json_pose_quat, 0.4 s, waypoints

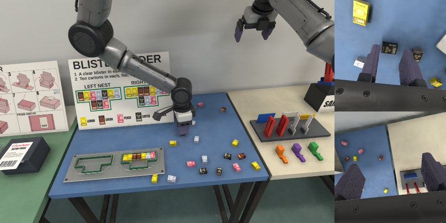R 269 -135 324, 37 0 -93, 0 -100 0, 94. L 101 148 37, 0 0 -100, 99 12 0, 35. Base. Camera -456 207 576, 78 0 -63, -6 -100 -6
{"right": {"position": [0.269, -0.135, 0.324], "rotation": [0.001, 0.982, 0.001, 0.190], "gripper": 0.094}, "left": {"position": [0.101, 0.148, 0.037], "rotation": [0.001, 0.662, 0.749, -0.001], "gripper": 0.035}, "base": [0.000, 0.000, 0.000]}

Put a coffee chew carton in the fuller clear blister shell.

{"left": {"position": [0.099, 0.150, 0.017], "rotation": [0.001, 0.659, 0.752, -0.001]}}
